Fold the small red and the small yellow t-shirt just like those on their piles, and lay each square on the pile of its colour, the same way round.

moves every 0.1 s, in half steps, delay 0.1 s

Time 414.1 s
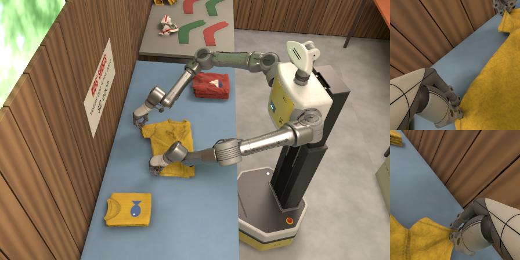C548 R442884603501600500407501463000t520556629i527562636m504558635r488553631e532805664 L470890529500600500599500489000t517458634i526444636m506447635r488449631e553787482

Rt503528481 L483480496t507454472
Rt503528481 L479484496t507454472
Rt503528481 L478490498t507454472
Rt503528481 L476492497t507454472
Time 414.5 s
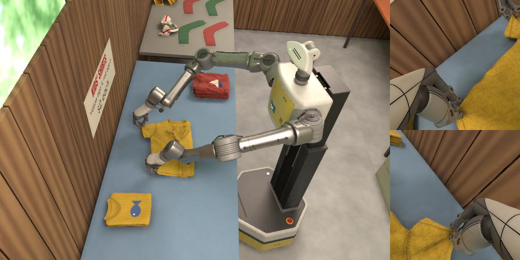C548 R442884603500600500407500463000t520556629i527562636m504558635r488553631e532805664 L465887529501600500599499489000t517458634i526444636m506447635r488449631e552785485

Rt503528481 L475494498t507454472
Rt503528481 L475494498t507454472e492518531
Rt503528481 L487496499t507454472
Rt503528481 L499498497t507454472
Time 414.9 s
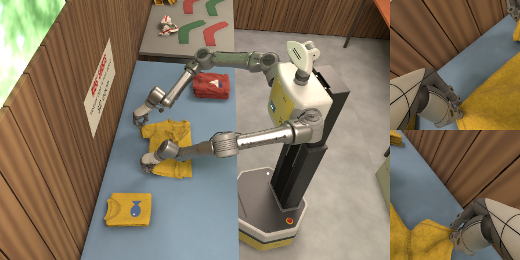C548 R442884603500600500407500463000t520556629i527562636m504558635r488553631e532805664 L460887529501600500599499489000t517458634i526444636m506447635r488449631e551786490

Rt503528481 Lt507454472
Rt503528481 Lt507454472
Rt503528481 Lt507454472
Rt503528481 Lt507454472
Rt503528481 Lt507454472
Rt503528481 L506498499t507454472
Rt503528481 Lt507454472
Rt503528481 Lt507454472
Rt503528481 Lt507454472
Rt503528481 Lt507454472
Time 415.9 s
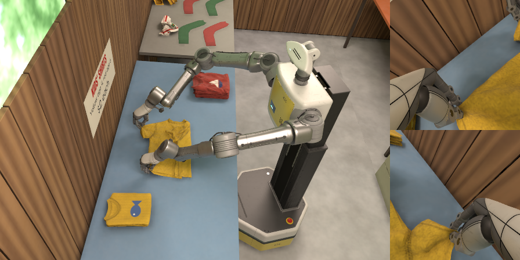C548 R442884603500600500407500463000t520556629i527562636m504558635r488553631e532805664 L460887529500600500599500489000t517458634i526444636m506447635r488449631e551787490

R506494499t503528481 L506496499t507454472
R508488498t503528481 L508494498t507454472
R514482500499498502500t503528481 L508490498t507454472
R521474501t503528481 L511488498501502503500t507454472
R526468504501498503500t503528481e506482520 L514486500t507454472
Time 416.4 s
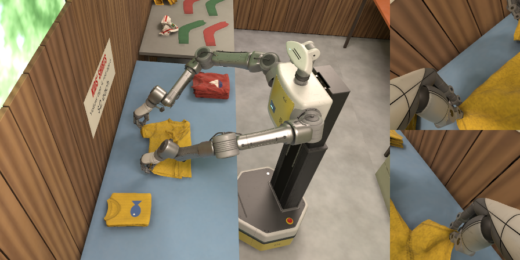C548 R444882603500600500408500462000t520556629i527562636m504558635r488553631e534803668 L460886529500600500599500489000t517458634i526444636m506447635r488449631e551785488

R532464502500496504500t503528481e511476528 L518484497501500503500t507454472
R539464501497494505500t503528481e515482533 L520482498501500506500t507454472
R546468503497494505500t503528481 L522486500501502506500t507454472
R547472501498494503500t503528481 L523488498501502506500t507454472
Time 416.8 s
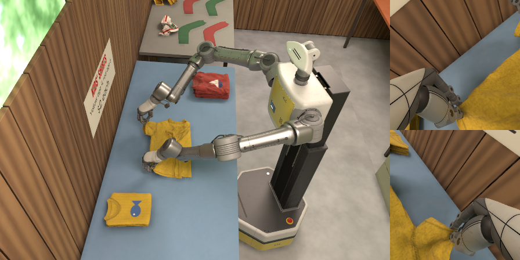C548 R450875603497600499409497459000t520556629i527562636m504558635r488553631e536799674 L463883529497600500599503489000t517458634i526444636m506447635r488449631e553784483

R548476502498496503500t503528481 L525488497501502506500t507454472
R551480502497496505500t503528481 L526490500503502507500t507454472
R552482500497494505500t503529481 L524492499502502508500t507454472
R554484501497494505500t503529481 L527492498502502508500t507454472
